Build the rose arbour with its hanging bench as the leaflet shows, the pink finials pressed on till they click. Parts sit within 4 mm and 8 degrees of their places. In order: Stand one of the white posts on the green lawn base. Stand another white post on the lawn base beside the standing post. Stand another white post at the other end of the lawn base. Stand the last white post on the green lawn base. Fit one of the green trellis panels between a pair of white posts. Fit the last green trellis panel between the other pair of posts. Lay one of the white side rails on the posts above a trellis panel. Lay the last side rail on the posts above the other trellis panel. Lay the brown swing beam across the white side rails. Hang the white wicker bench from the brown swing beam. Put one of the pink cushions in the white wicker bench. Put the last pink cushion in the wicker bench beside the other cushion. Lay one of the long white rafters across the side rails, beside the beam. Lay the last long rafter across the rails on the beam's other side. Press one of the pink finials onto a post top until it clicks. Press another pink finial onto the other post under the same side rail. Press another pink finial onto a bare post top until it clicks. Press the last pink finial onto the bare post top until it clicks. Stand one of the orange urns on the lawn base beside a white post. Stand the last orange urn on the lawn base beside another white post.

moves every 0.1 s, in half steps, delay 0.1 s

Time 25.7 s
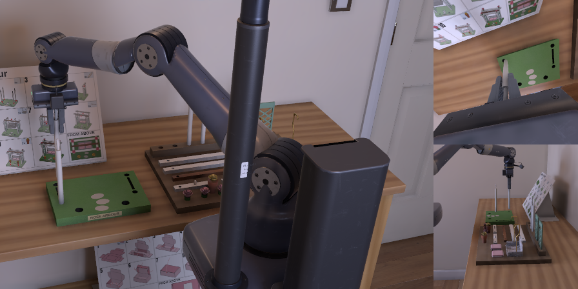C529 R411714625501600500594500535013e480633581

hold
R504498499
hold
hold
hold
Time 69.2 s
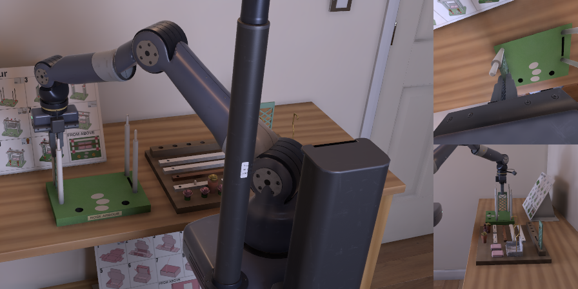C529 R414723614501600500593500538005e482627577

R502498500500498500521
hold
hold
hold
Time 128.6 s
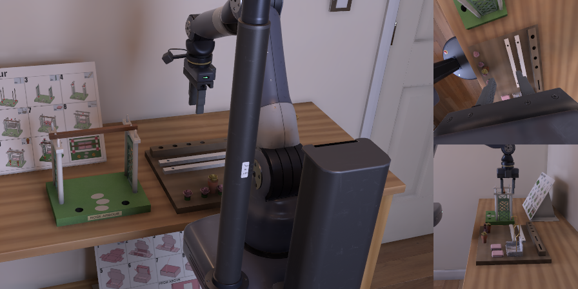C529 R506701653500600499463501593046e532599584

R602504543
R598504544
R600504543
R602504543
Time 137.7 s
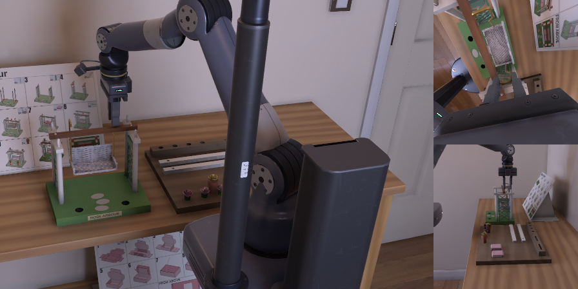C529 R449707633501600500464501593026e504609581

R510504479
R505508493
R504510499
R504508499
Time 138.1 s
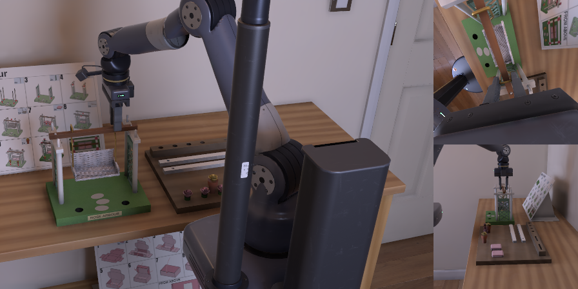C529 R451708629501600500464500593026e505607578

R502506500
R502504500
R502506500
R502508500
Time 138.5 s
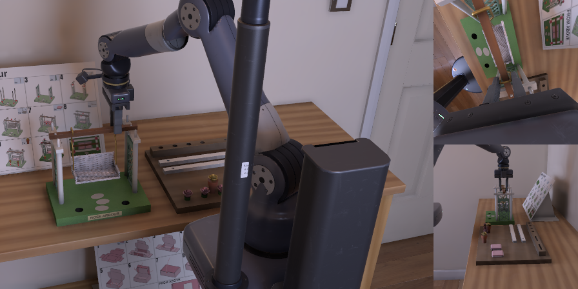C529 R451710629501600500464501593026e505607579

hold
hold
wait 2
R504500499500498500516
hold
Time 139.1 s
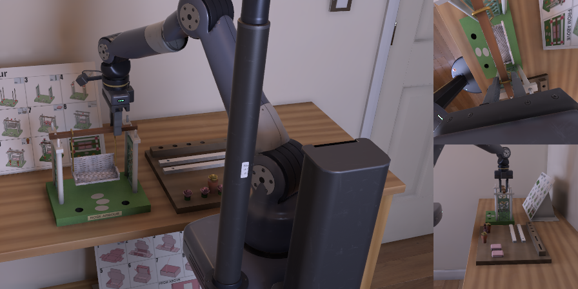C529 R451711629501600500464500593026e505608579

hold
hold
hold
hold
R502478498
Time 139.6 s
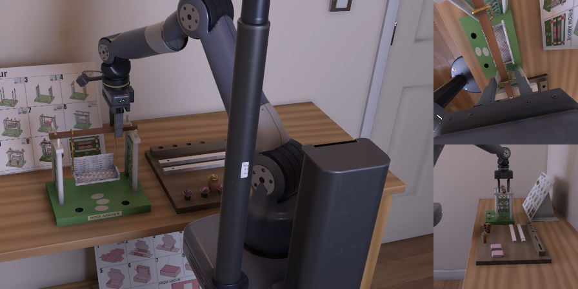C529 R451711629501600500463501593042e505608579

R506458499500500502500
R526450505499500504500
R552460511497500505524
R578482520497500507500
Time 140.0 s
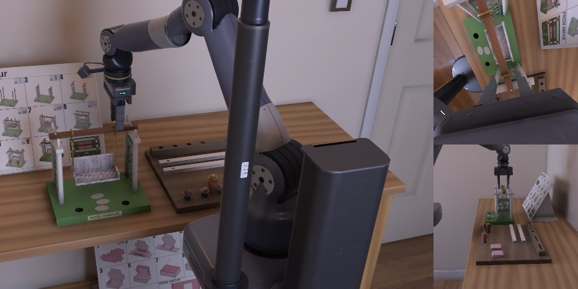C529 R453704629500600500463500593042e508605577

R593504524497500507500
R602520525497500507500
R600526525499500504500
R598530525499500504500
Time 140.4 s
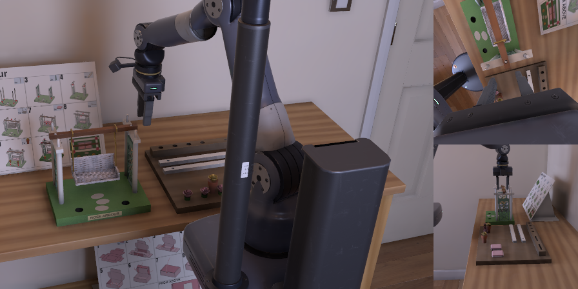C529 R472704634495600497463500593048e519600578

R600532525497500505500
R598530525497500505500
R598530525499500504500
R597530523499500504500
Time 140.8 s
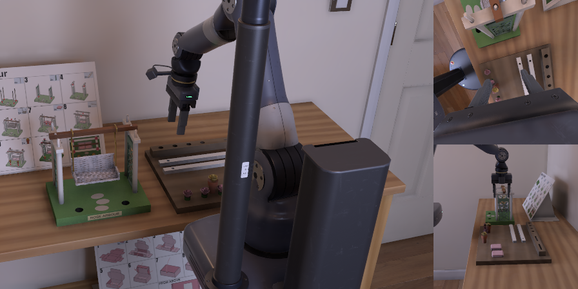C529 R493711639491599496463501593066e528599582

R597532523499500504500
R596532526497500505500
R598532525497500505500
R598530525499500504500
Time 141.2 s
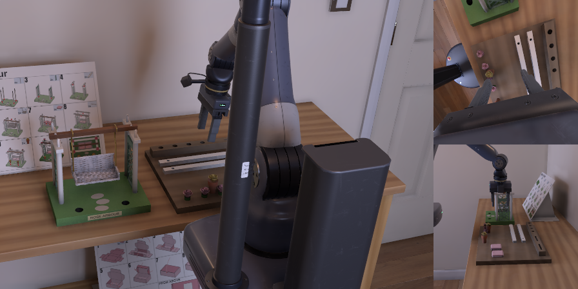C529 R516719645486599493463501593066e539602590

R600530525499500504500
R600530525499500504500
R598532525499502504500
R595530524499500504500
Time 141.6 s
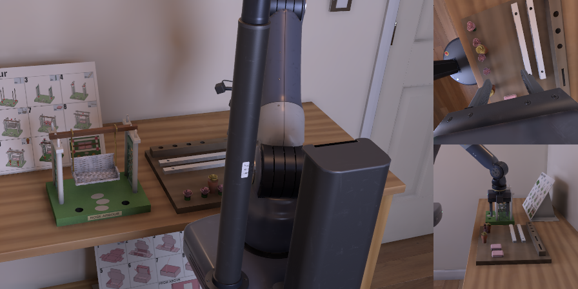C529 R538726651482598492463501593066e550607597

R600530525497500505500
R600530525497500505500
R595532524499500504500
R589536521499500504500
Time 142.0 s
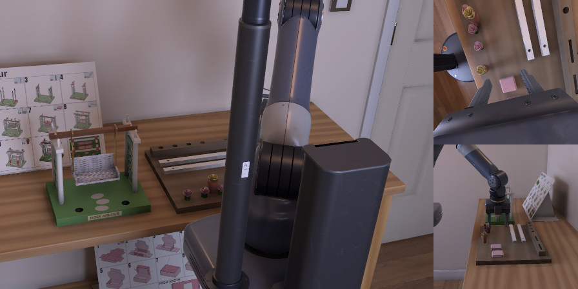C529 R559733656477597490464501593066e563615604

R574538518499500504500
R550536512
R526530505
R508516500
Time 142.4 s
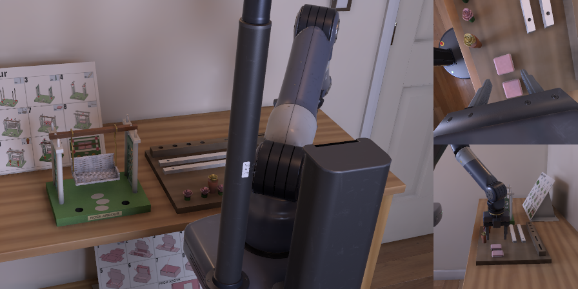C529 R573741659474596489463501593066e570623609

hold
hold
hold
hold
R498498498
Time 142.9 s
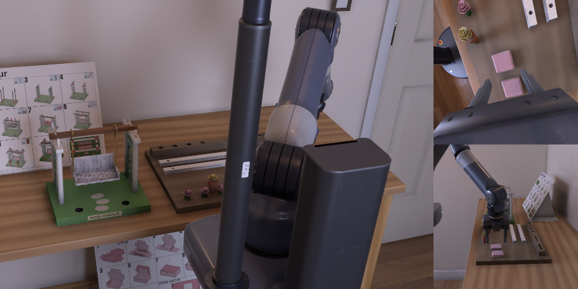C529 R573742659475596490463500593066e571623609

R495500497
hold
hold
hold
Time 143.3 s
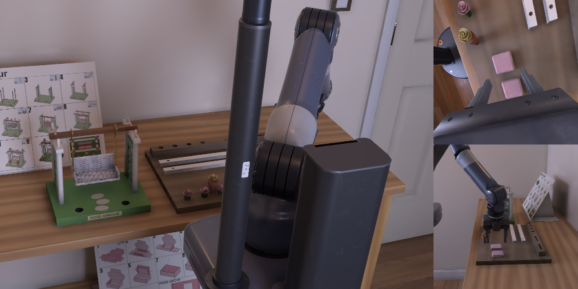C529 R573742659475596490464500593066e570623609

hold
hold
R500498500
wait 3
R495512495
R490528494498502500500
R488540492
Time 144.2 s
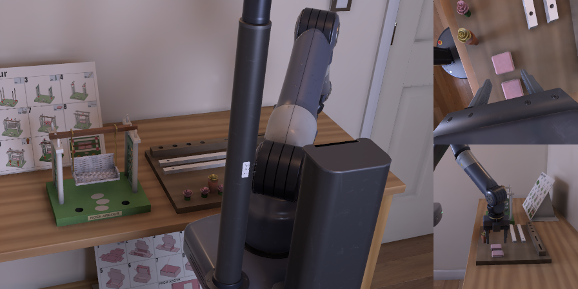C529 R572744659475596489464501593066e570624610

R489540494
R489536494
R493524495
R497512497
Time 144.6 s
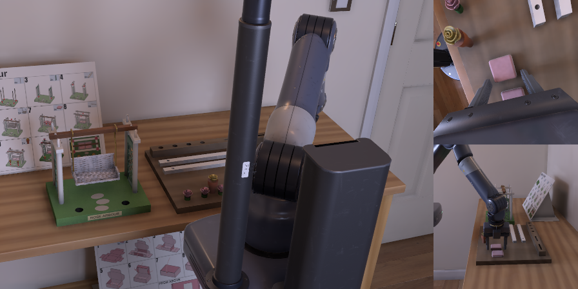C529 R570753658475596489464501593066e570628613

hold
hold
R500500500500500500480
hold
hold
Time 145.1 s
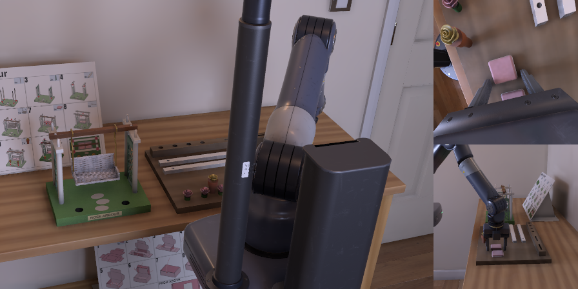C529 R570753658475596489464501593065e570629614

hold
hold
hold
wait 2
R497478497500504500500
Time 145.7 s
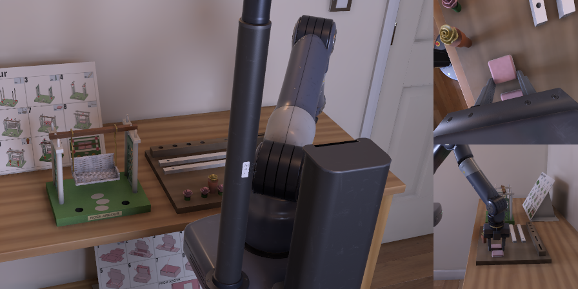C529 R570753658474596489464501593049e570629614

R495454495500510500500
R483426489500520500500
R469410480500528500500
R452410468500534500500
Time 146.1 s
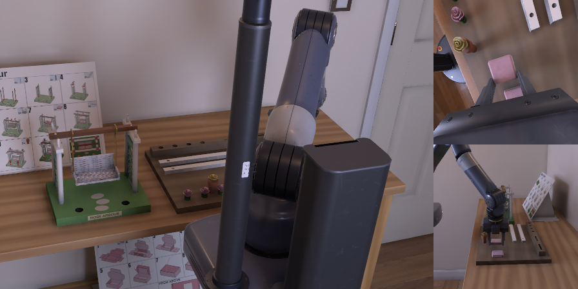C529 R568745657474596491472501596049e568622609

R437424457500538500500
R425440449500538502500
R418454446500536502500
R414464443500534502500
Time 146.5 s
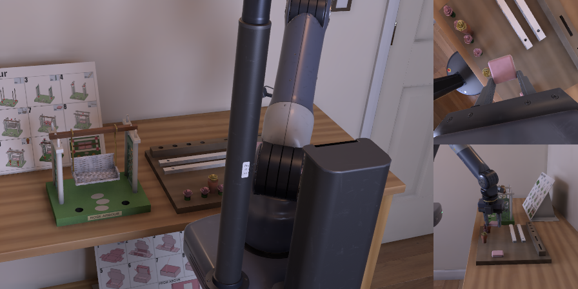C529 R555728649473596499499501600049e560606595

R413472441498532500500
R411480440498532500500
R409486440500530502500
R411492440500528502500
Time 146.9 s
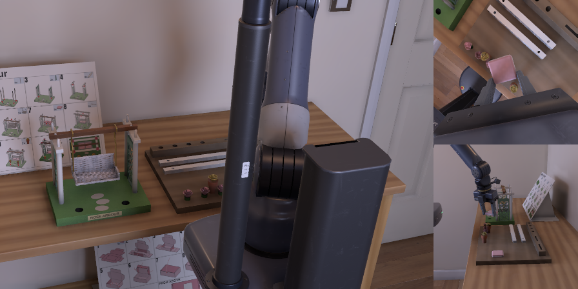C529 R536722637474596506524501597049e550597582

R413494439498528502500
R408496438498528502500
R411500440500528502500
R411500442500528500500
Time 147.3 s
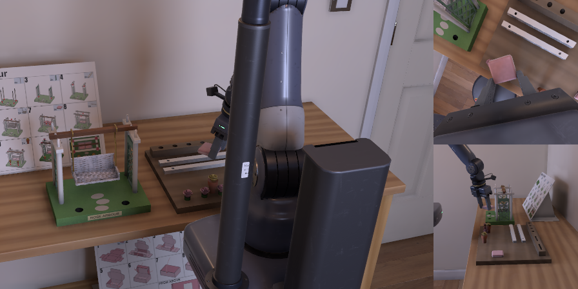C529 R514720622476596512547500588049e539592570

R409500442498526500500
R406500445498526502500
R406502447500528502500
R403502452500530502500
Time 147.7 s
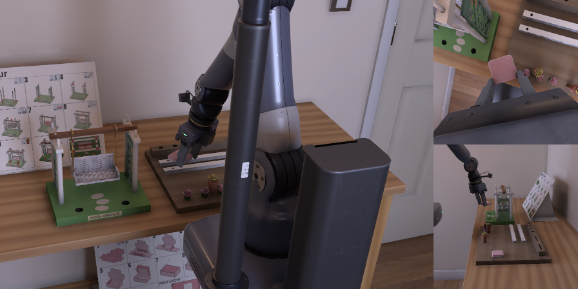C529 R493721610479596517564500577049e530591563

R401500461498528502500
R397500470498528500500
R398502482498528500500
R392504493500530502500
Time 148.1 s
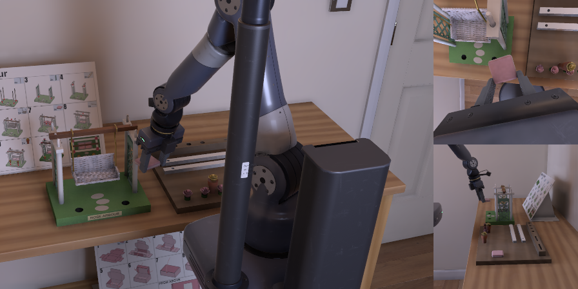C529 R475721603483596521577500564049e521593561

R392508503500528502500
R397518508498526500500
R400532512498524500500
R418548516500520502500
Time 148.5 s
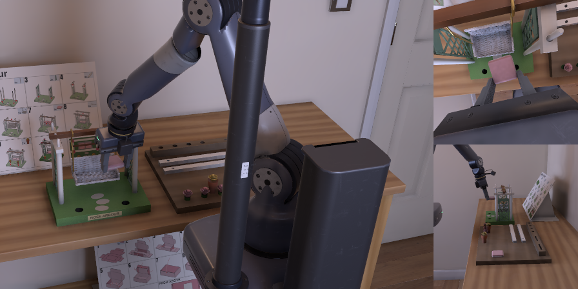C529 R451724603488596524588500547049e505600563

R436558518500516502500
R463552516500508502500
R484536512
R497518507
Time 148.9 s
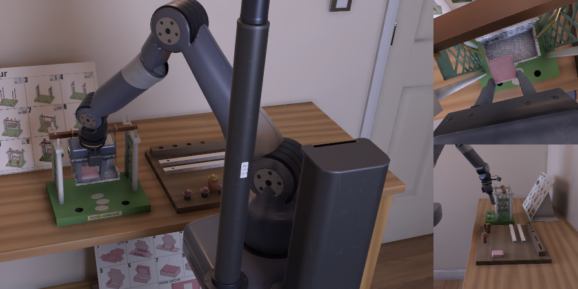C529 R436736607490596525593500536049e490613568

hold
hold
hold
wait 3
R504512507497502497500
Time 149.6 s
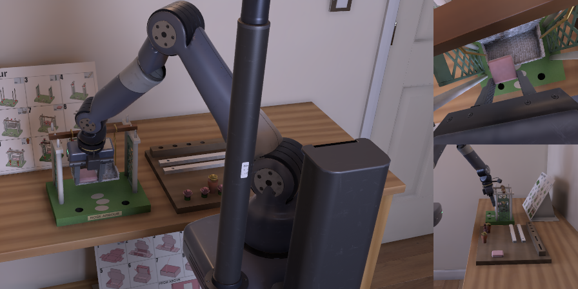C529 R436737607489596526593501536049e490613568

R502520518497502495500
R503520514
R503508505
hold
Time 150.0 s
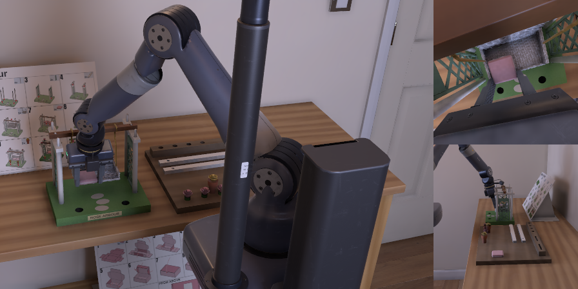C529 R436740610492597524594499535049e488616571

R504500499
hold
R502500500
hold
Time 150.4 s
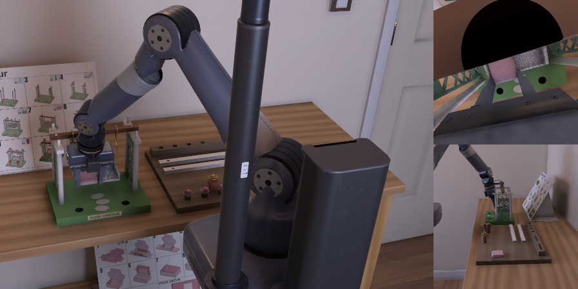C529 R436741610492597524594499535049e488617571

R502500500500500500510
R502500500500500500508
hold
R502498500
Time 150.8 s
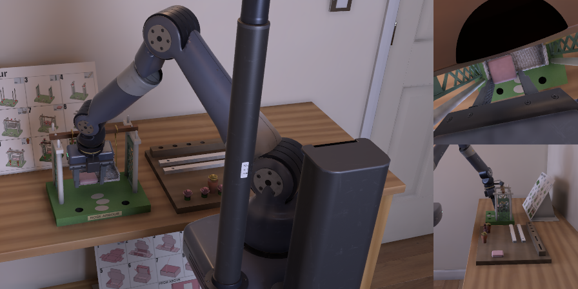C529 R436741610492597524594499535057e488617571

hold
hold
hold
hold
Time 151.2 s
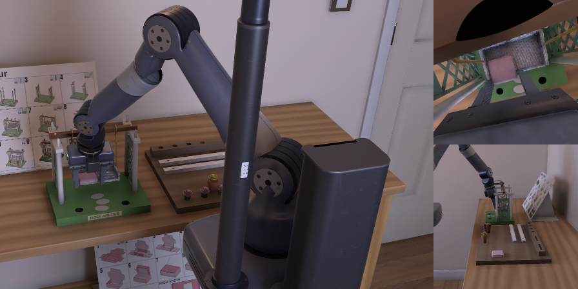C529 R436741610492597524594499535057e488617571

R504498501
hold
R504498499
hold
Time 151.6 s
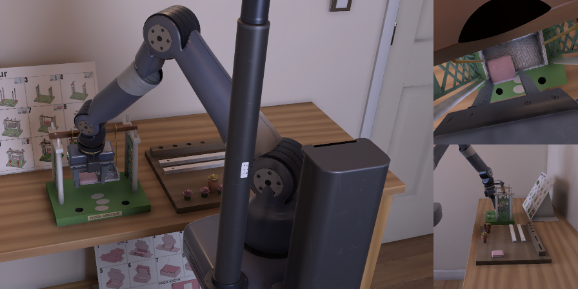C529 R436741610492597524594499535057e488617571

hold
R506500490502498500500
R510500479
R511500477502500502500
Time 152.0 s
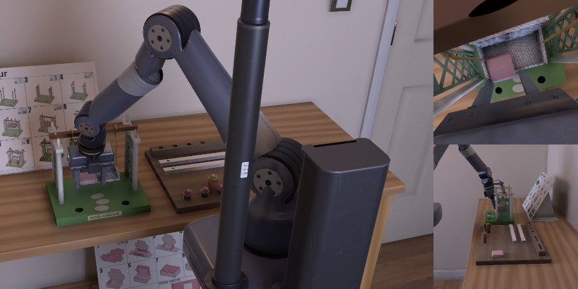C529 R437741608492596525593499536057e488616570

R510500479502500502500
hold
hold
R502498500
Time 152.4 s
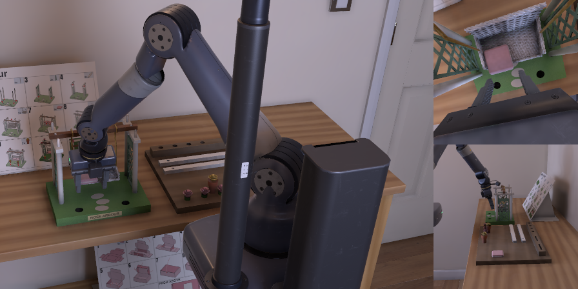C529 R438741605491596526593499536057e488615568

R502498500500500502469
hold
hold
hold
hold
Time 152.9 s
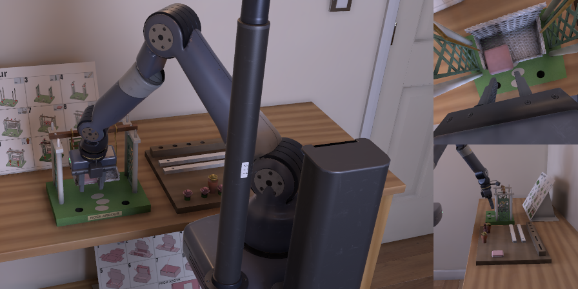C529 R438741605490596526593499536035e488615568

hold
R501498504
R498500511
R497500515
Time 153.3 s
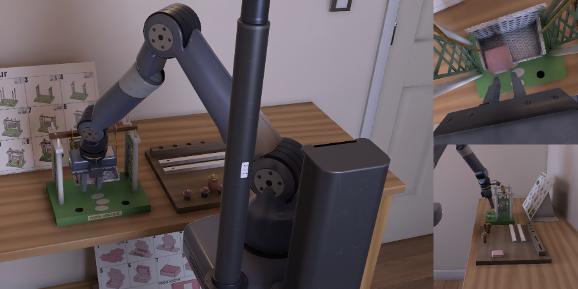C529 R438741606491596526593499536026e488615569

R495498515
R495498513
R497498513
R497498515
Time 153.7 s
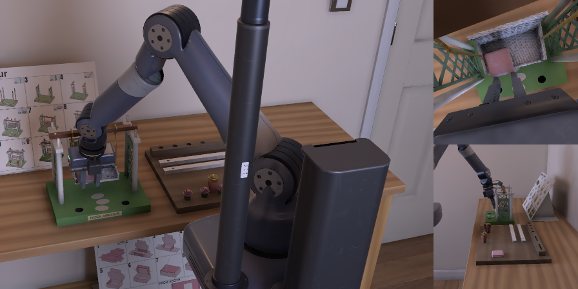C529 R436741609491596526593499536026e488616570

R497498515
R498498511
hold
R505494493
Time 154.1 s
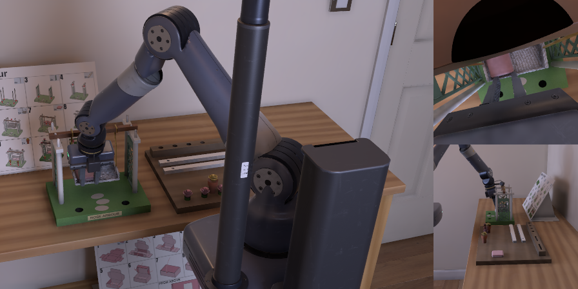C529 R435741612491596526593499536026e488617572

R510488479
R511480475
R510474481
R506478489
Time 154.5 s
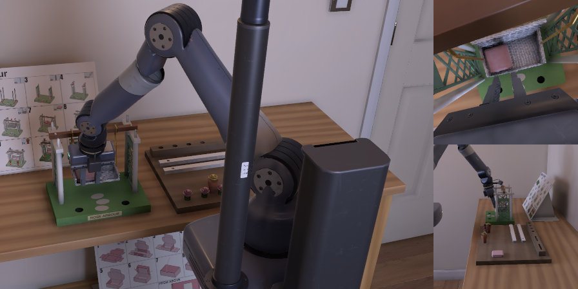C529 R437738608490596526593499536026e490614569

R503488495
hold
hold
hold
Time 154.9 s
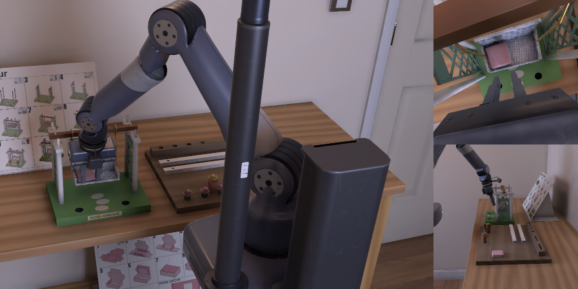C529 R437736607491596526593499536026e491613568

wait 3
R509480494
R521458493
R551446499
R580450509500500498540
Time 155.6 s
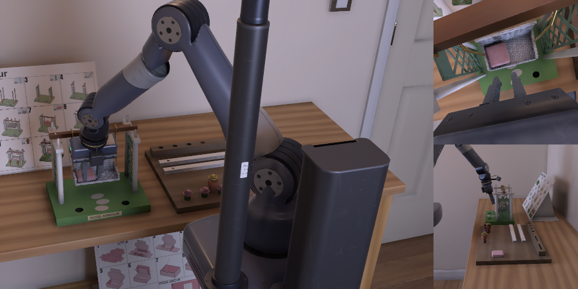C529 R440731607490596526593499536026e497607566

R598464519
R605482528
R608496533
R608504535
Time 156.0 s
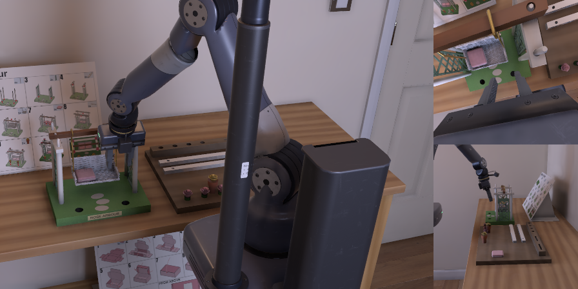C529 R461724611491596526593499536049e510599567

R604508536
R605510538
R605510538
R605512538
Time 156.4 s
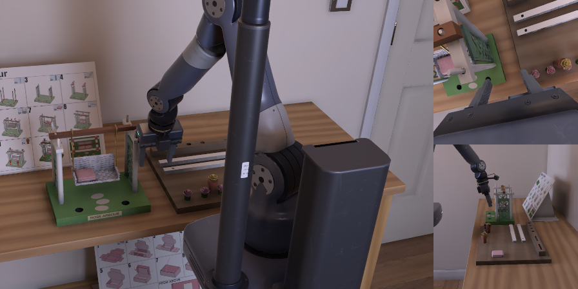C529 R481726618491596526593499537066e518597570

R605512538
R604510536
R607510538
R607512540
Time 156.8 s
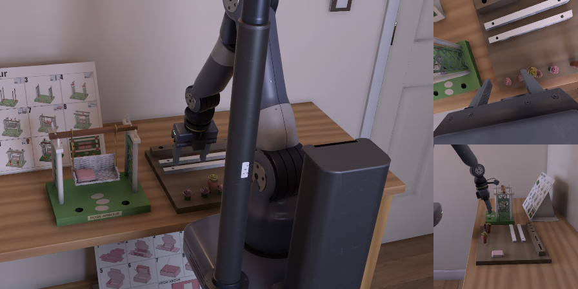C529 R503728626491596526593500536066e528596576

R605512538
R604510536
R607512538
R607512540
